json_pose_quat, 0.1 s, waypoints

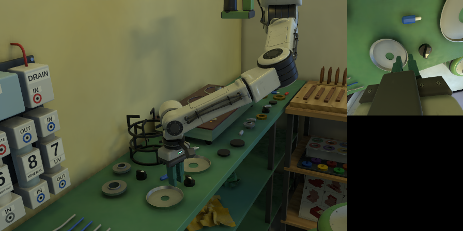R 497 504 47, 0 0 -100, -26 -96 0, 19. Base. Camera -39 1338 658, 50 -79 -37, -85 -52 -6
{"arm": {"position": [0.497, 0.504, 0.047], "rotation": [0.001, -0.991, 0.133, -0.001], "gripper": 0.019}, "base": [0.000, 0.000, 0.000]}

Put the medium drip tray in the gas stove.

{"arm": {"position": [0.497, 0.501, 0.019], "rotation": [0.000, -0.991, 0.133, -0.001], "gripper": 0.000}}
